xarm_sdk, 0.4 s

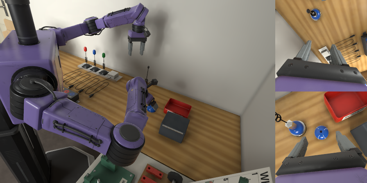R 559 -69 66, 56 26 -79, 42 -91 0, 88. L 530 136 283, 0 0 -100, -100 2 0, 60. Base. Camera 194 -675 627, 35 74 -57, 93 -35 11
right.set_servo_cartesian([558.5, -69.3, 66.2, -179.8, -37.8, 24.5])
right.set_gripper_position(794)
left.set_servo_cartesian([529.9, 136.2, 283.1, 180.0, -0.1, -91.0])
left.set_gripper_position(539)
base.move(0.0, 0.0, 0.0)

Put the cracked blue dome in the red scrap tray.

right.set_servo_cartesian([575.6, -61.6, 41.5, -179.9, -37.7, 24.5])
left.set_servo_cartesian([529.7, 136.5, 283.0, 179.8, 0.0, -91.1])
base.move(0.4, 0.0, 0.0)
